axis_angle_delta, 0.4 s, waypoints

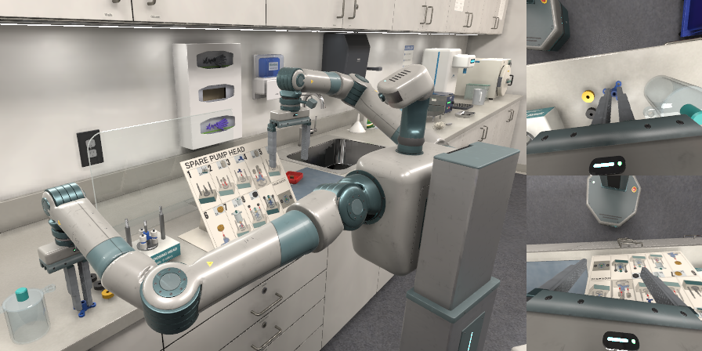R 435 79 235, 0 0 -100, 0 100 0, 128. L 385 764 23, 0 0 -100, -20 98 0, 14. Base. Camera -479 891 615, 75 -57 -34, -61 -79 0

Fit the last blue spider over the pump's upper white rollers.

right position: 0.0 0.0 0.0; rotation: -1.00 -0.04 0.01 0.1
left position: 0.5 -0.7 7.2; rotation: -0.16 0.06 -0.98 0.5; gripper: 0.8
base: 0.0 0.0 0.0
